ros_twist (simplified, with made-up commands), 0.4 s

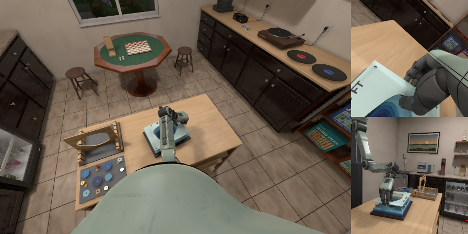R 662 -130 101, 1 0 -100, 37 -93 1, 32, tips 20 28 149, 31 79 150, 8 80 149, -13 52 67. Base. Camera 103 -11 954, 59 -9 -81, -15 -99 0

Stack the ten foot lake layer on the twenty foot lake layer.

twist: {linear: {x: 0.007, y: 0.003, z: -0.027}, angular: {x: 0.01, y: 0.00, z: 0.00}}
gripper: {position: 0.018}
thumb: {thumb_x: 0.000, thumb_y: 0.000, thumb_z: 0.000}
index: {index_x: 0.000, index_y: 0.000, index_z: 0.000}
middle: {middle_x: 0.000, middle_y: 0.000, middle_z: 0.000}
ring: {ring_x: 0.000, ring_y: 0.000, ring_z: 0.000}
cmd_vel: {linear: {x: 0.000, y: 0.000}, angular: {z: 0.000}}
